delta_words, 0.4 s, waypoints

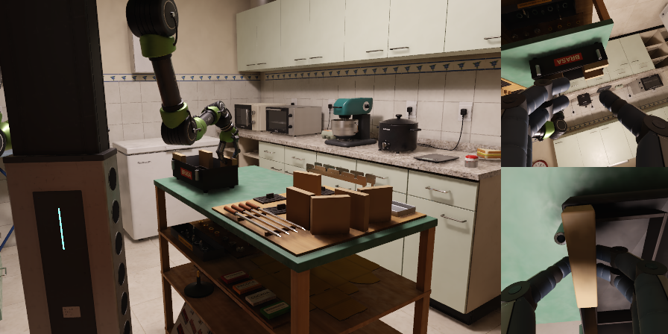R -108 319 1718, -8 99 7, -84 -3 -55, 19, tips 0 -19 145, 12 17 146, -12 17 146. L -601 150 1562, 58 60 55, -44 -34 83, 33, tips 0 26 146, 12 -25 147, -12 -25 147. Base. Camera 440, 0 20 98, 100 2 0

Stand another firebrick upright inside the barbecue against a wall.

R down 1 tipaway 0 open 8t500496500i500504500m500504500 L right 0t500500500i500500500m500500500 B500500500
